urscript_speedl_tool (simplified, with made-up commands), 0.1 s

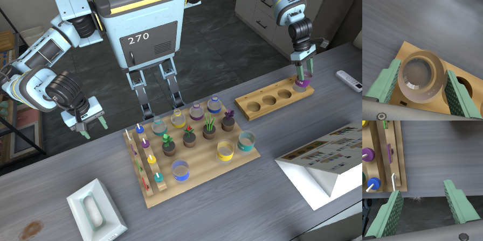R -340 607 410, 1 100 0, -82 1 -57, 56. L 525 724 753, 31 86 -41, -79 -1 -62, 58. Base. Camera 841, -6 81 58, 100 7 0

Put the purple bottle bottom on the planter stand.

right: speedl(in_tool([0.000, 0.000, 0.000, 0.00, 0.00, 0.00]), a=5)
right: rq_move(125)
left: speedl(in_tool([-0.023, 0.000, 0.041, 0.00, 0.00, 0.00]), a=5)
left: rq_move(127)
set_base([0.000, 0.000, 0.00])
